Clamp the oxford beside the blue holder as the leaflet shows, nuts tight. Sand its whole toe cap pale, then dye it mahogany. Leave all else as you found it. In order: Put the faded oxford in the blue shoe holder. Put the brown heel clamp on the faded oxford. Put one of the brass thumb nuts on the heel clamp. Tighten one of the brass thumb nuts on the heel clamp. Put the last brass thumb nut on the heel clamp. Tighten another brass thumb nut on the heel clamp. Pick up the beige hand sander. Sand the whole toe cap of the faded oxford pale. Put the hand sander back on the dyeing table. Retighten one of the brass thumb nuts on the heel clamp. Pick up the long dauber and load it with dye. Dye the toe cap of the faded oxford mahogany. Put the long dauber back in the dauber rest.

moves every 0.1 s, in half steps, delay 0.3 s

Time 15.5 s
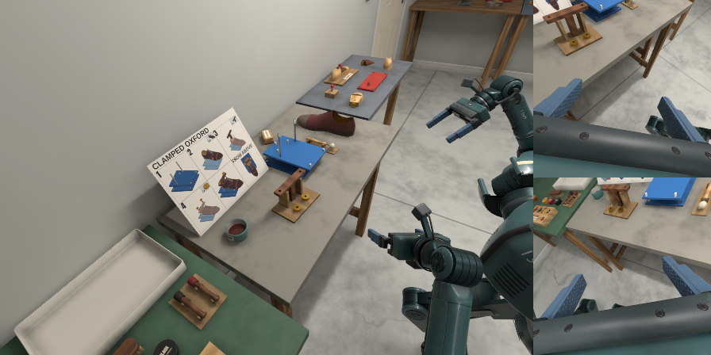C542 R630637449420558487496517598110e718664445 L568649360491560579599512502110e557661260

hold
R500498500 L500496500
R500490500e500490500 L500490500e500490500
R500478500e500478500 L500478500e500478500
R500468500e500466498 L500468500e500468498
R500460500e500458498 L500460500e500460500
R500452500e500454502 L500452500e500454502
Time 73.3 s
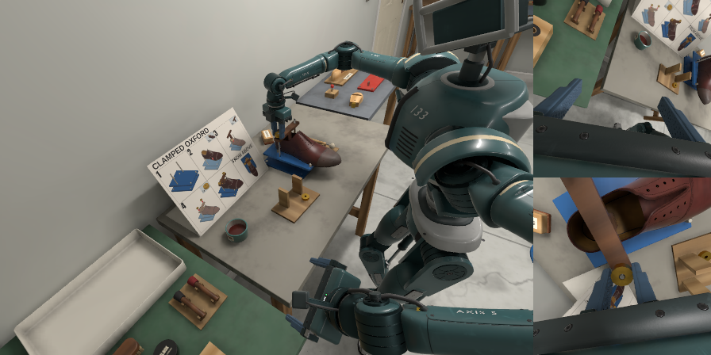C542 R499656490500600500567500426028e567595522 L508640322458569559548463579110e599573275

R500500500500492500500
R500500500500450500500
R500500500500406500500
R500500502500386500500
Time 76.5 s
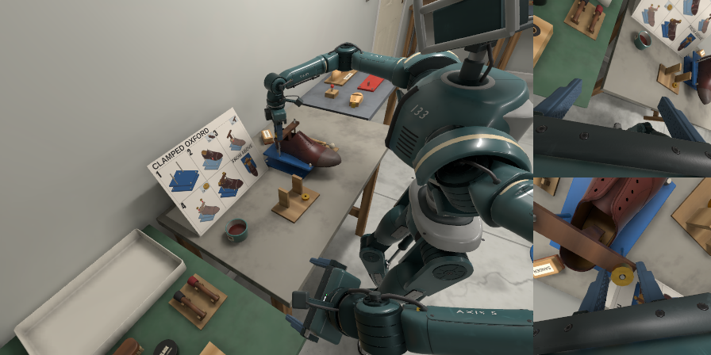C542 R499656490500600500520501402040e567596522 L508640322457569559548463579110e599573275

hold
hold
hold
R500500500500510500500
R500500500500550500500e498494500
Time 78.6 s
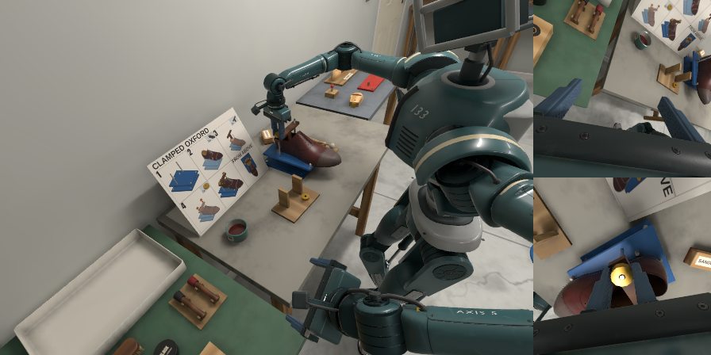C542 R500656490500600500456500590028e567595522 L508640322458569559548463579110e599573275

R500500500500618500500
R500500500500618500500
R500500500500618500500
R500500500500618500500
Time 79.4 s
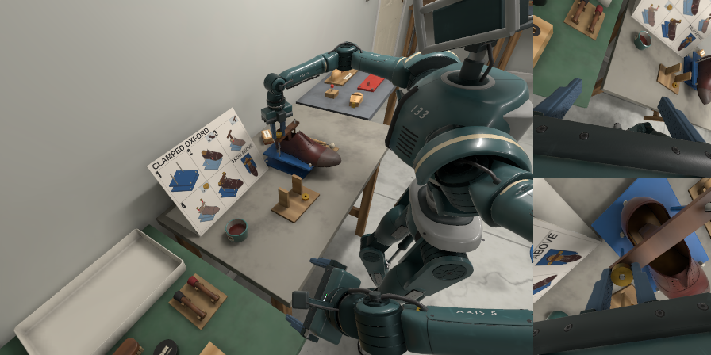C542 R499656490500600500593500536028e567595522 L508640322457569559548463579110e599573275

R500500500500610500500e500496498
R500500500500570500500
R500500500500526500512
hold
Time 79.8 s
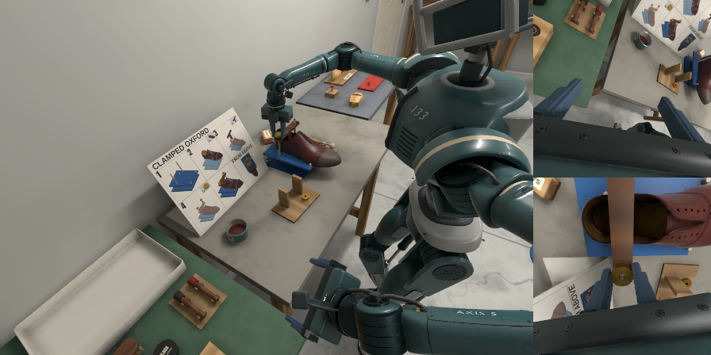C542 R499656490500600500586500450028e567595522 L508640322457569559548463579110e599573275

hold
hold
hold
hold
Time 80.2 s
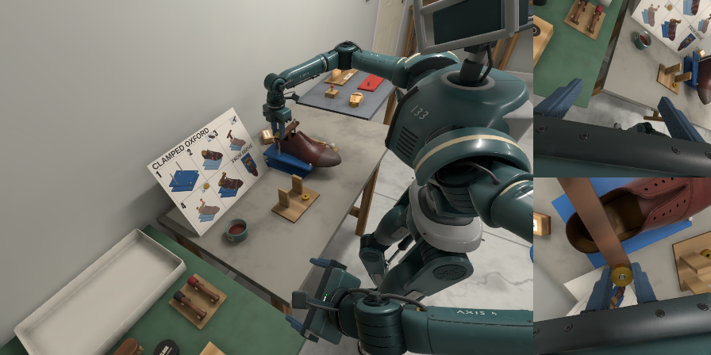C542 R499656490500600500567500425028e567594522 L508640322457569559548463579110e599573275

hold
hold
R500500500500492500500
R500500500500450500500
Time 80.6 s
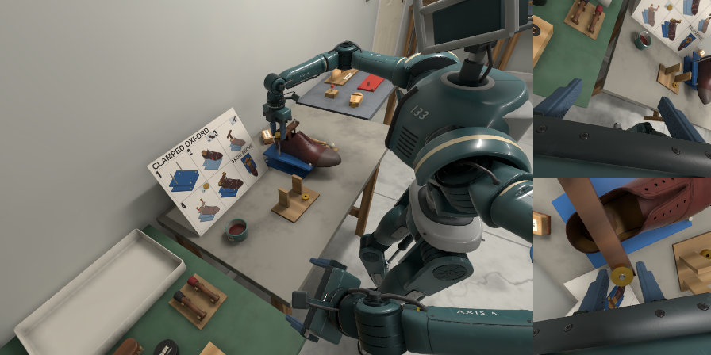C542 R499656490500600500567500426040e567594522 L508640322457569559548463579110e599573275

R500500500500406500500
R500500502500386500500
R500500502500382500500
R500500500500382500500
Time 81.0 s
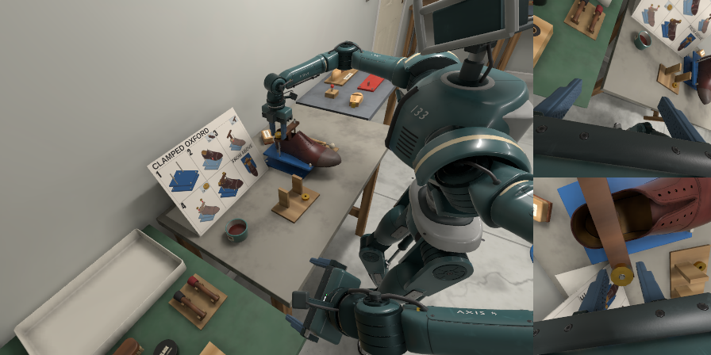C542 R499656490500600500589500454040e567595522 L508640322457569559548463579110e599573275

R500500500500382500500e498498502
R500500500500382500500
R500500500500382500500
R500500500500382500500
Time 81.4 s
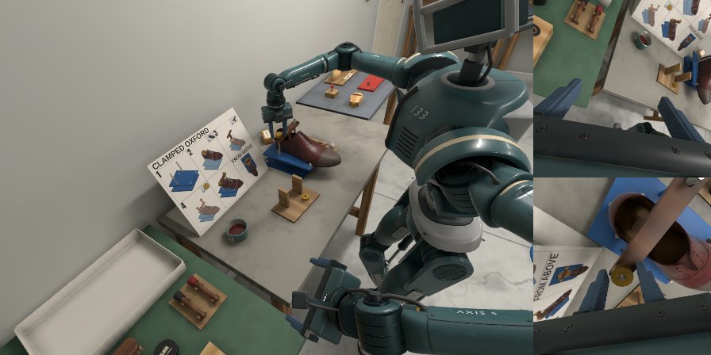C542 R499656490500600500596500529040e567595522 L508640322457569559548463579110e599573275

R500500500500382500500
R500500500500382500500e500496502
R500500498500380500500
R500500498500382500500
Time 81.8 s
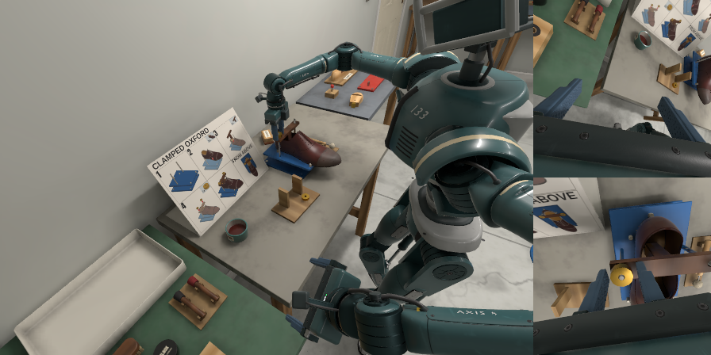C542 R499656490500600500538500592040e567595522 L508640322457569559548463579110e599573275

R500500500500382500500
R500500500500382500500
R500500500500382500500e502498502
R500500500500382500500
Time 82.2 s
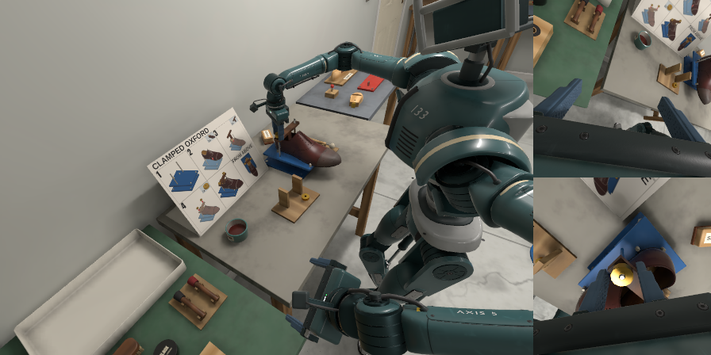C542 R499656490500600501443500582040e567595522 L508640322457569559548463579110e599573275

R500500500500380500500
R500500500500382500500
R500500500500382500500
R500500500500382500500e500496502
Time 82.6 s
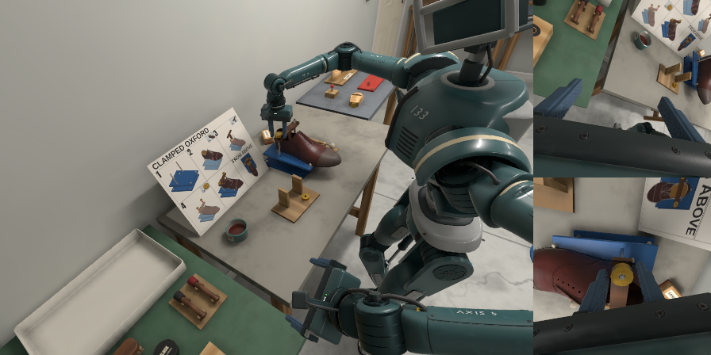C542 R499656490500600501402500519040e567595522 L508640322457569559548463579110e599573275

R500500500500380500500
R500500500500382500500
R500500500500382500500
R500500500500382500500
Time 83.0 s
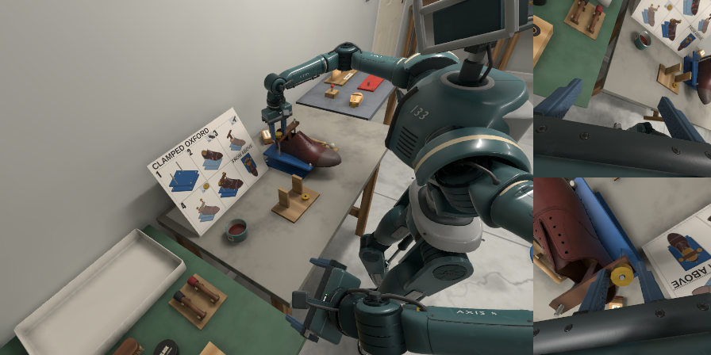C542 R499656490500600500423500436040e567595522 L508640322457569559548463579110e599573275

R500500500500390500500
R500500502502430500500e498496500
hold
R500500498500496500500
